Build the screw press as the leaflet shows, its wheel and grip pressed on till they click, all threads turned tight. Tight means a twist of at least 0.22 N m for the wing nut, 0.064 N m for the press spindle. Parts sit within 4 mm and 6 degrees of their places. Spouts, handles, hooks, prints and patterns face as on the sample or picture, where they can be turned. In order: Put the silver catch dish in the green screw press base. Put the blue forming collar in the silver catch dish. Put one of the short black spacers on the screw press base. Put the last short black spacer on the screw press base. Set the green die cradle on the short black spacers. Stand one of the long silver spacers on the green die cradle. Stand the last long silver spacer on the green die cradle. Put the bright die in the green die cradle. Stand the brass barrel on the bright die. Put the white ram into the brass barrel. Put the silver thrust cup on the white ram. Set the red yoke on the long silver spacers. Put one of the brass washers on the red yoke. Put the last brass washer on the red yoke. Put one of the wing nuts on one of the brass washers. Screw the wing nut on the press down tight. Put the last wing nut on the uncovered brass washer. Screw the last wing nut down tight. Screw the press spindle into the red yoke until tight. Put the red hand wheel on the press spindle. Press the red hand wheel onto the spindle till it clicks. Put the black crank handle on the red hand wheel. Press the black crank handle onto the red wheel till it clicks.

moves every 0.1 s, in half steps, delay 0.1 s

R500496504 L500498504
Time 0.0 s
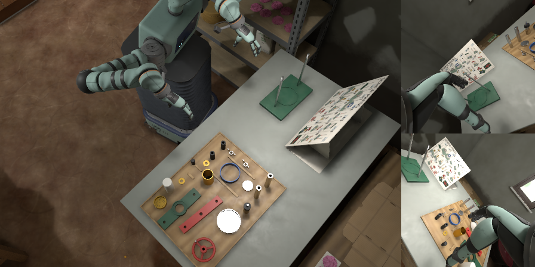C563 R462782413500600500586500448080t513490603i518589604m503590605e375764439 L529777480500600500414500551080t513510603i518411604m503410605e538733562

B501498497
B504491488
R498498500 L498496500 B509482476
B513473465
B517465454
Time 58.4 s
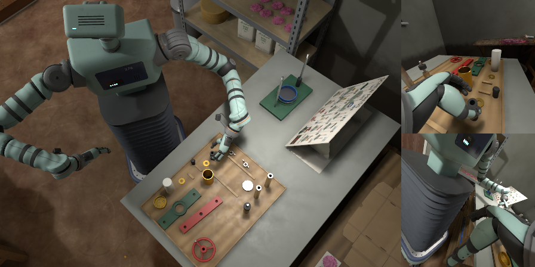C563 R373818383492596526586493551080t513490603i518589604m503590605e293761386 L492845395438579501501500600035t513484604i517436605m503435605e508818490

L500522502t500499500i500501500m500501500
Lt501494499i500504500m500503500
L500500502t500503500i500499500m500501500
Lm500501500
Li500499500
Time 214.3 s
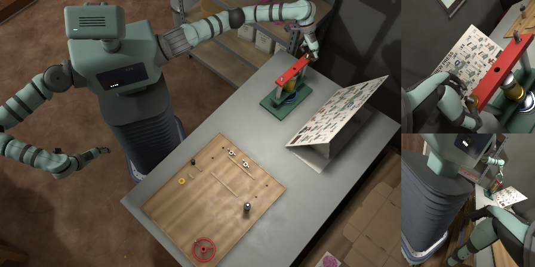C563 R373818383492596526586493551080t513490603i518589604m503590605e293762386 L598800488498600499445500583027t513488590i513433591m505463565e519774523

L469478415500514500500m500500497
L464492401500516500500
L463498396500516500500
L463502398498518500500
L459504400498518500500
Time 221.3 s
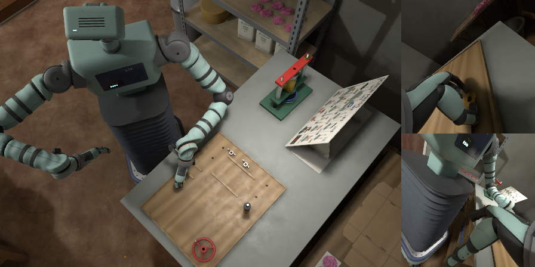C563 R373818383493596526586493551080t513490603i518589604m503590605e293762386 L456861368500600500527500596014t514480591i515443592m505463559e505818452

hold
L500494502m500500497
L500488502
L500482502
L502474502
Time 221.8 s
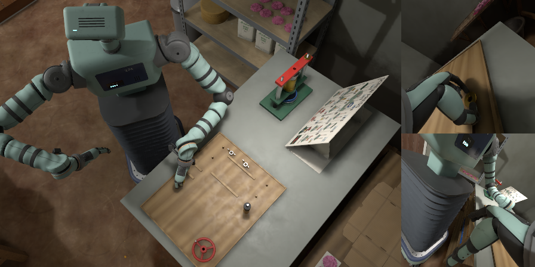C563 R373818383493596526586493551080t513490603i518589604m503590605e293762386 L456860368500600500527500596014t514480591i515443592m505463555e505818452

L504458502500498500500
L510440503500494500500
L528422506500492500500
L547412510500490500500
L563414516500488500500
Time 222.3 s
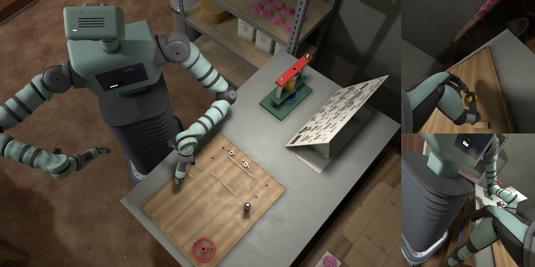C563 R373818383493596526586493551080t513490603i518589604m503590605e293762386 L459847369500600500524500597014t514480591i515443592m505463554e509814450

L573418518500488500500
L582426521500488500500
L586434526500488500500
L590442530502488500500e544448548
L591448536502488500500e537450555
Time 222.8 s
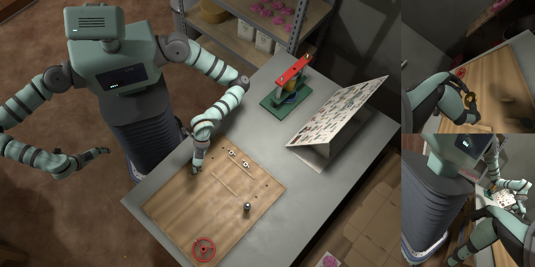C563 R373818383493596526586493551080t513490603i518589604m503590605e293762386 L480826374500600499513501599014t514480591i515443592m505463554e523800457

L593454540500488500500
L593458544500486500500
L592464550500486498500
L590466554500488498500e514452575
L585468560502488500500e507458581
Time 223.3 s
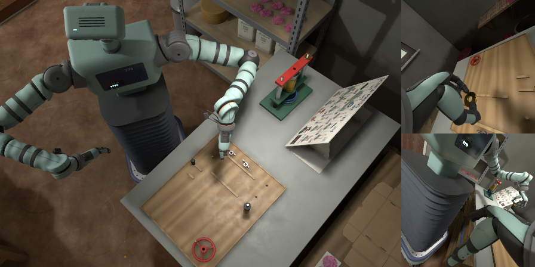C563 R373818383493596526586493551080t513490603i518589604m503590605e293762386 L505814385500600499501501600014t514480591i515443592m505463554e532784476

L582468567502488500500e499462580
L578468573500486498500e491472582
L574470577500486498500e483488577
L571470580502486498500e478504568
L569470582502486500500
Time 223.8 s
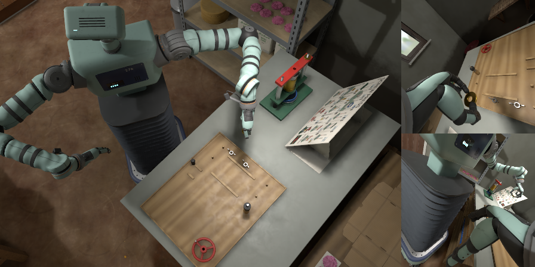C563 R373818383493596526586493551080t513490603i518589604m503590605e293762386 L528806403500600499489501599014t514480591i515443592m505463554e531776499

L565472586502486500500
L563472588502486498500
L560472590502486498500
L560474592502486500500
L558476593502486500500
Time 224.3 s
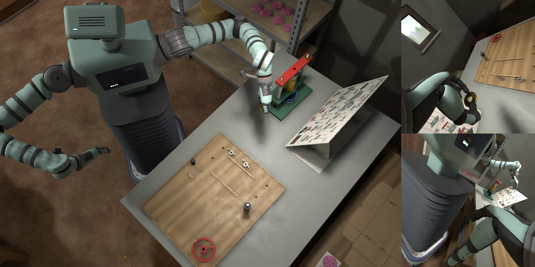C563 R373818383492596526586493551080t513490603i518589604m503590605e293762386 L546798426500600499477501597014t514480591i515443592m505463554e523779515

L558478593502486500500e475510534
L558482591502486500500
L555488587502486500500
L546498576502488498500
L537508561502490498500
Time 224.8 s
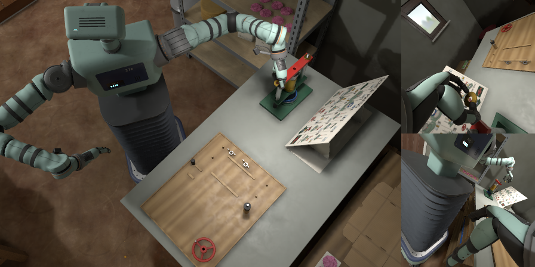C563 R373818383492596526586493551080t513490603i518589604m503590605e293762386 L561792450500600499465501594014t514480591i515443592m505463554e516781525

L523514540502494500500
L510514521500496500500
L503508508
hold
hold
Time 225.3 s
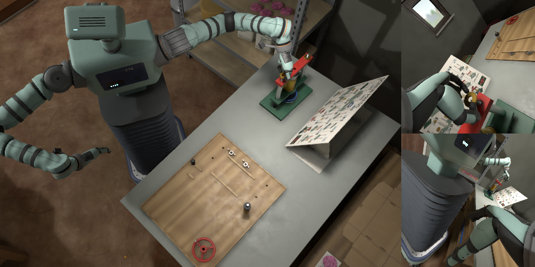C563 R373818383492596526586493551080t513490603i518589604m503590605e293762386 L568796459500600499460500592014t514480591i515443592m505463554e513783527

hold
hold
hold
L496496502
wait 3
L498498502497500506500
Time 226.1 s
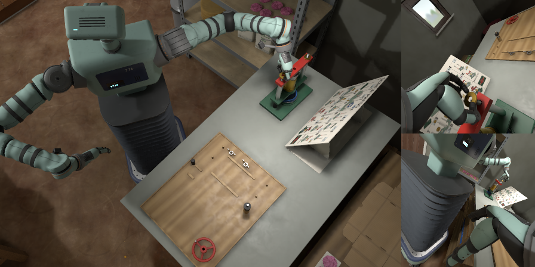C563 R373818383492596526586493551080t513490603i518589604m503590605e293762386 L567796459500600500460500592014t514480591i515443592m505463554e513783527

L500500502495500512500
L500500502493500511500
L500500502493500509500
L498500502
L498502502500500502500
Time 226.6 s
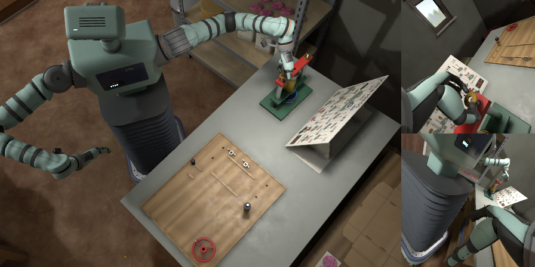C563 R373818383492596526586493551080t513490603i518589604m503590605e293762386 L567796459491600495460501592014t514480591i515443592m505463554e514783527

L498502502
L498502502
L498504502
L498504502
L498502502
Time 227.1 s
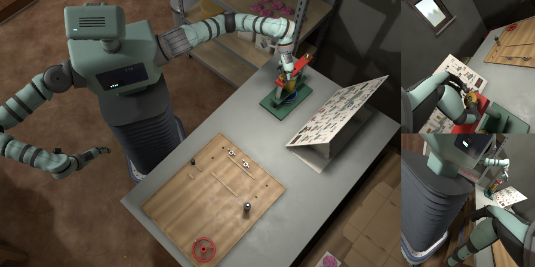C563 R373818383492596526586493551080t513490603i518589604m503590605e293762386 L567798459491599495460501592014t514480591i515443592m505463554e513784527

hold
hold
hold
L498504502498500502500
L498512502496500504500
L498514502495500506500
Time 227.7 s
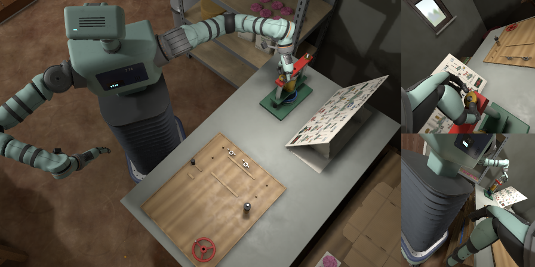C563 R373818383492596526586493551080t513490603i518589604m503590605e293762386 L567800459490599494460501592014t514480591i515443592m505463554e513785527

L498514502495500506500e497518494
L498512502
L498506502
L498500502
L498498502
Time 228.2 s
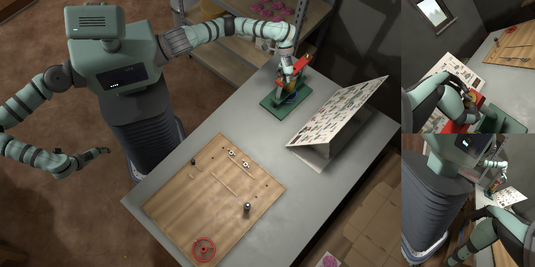C563 R373818383492596526586493551080t513490603i518589604m503590605e293762386 L567803459487599492460502592014t514480591i515443592m505463554e512788526

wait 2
Lt500499500i500503499
Lt500501500i500501500
Li500499500
Lt500502500i500498500
Lt500503500i500497500
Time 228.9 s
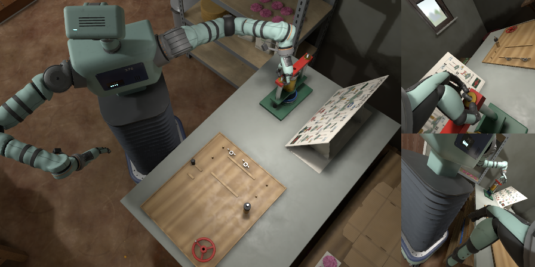C563 R373818383492596526586493551080t513490603i518589604m503590605e293762386 L567803459487599492460502592015t514481591i515443592m505463554e512788526

Lt500504500i500496500
Lt499505500i499493500m500500503
Li499494499m500500505
Lt499502499i499496499m500500505
Lm500500505
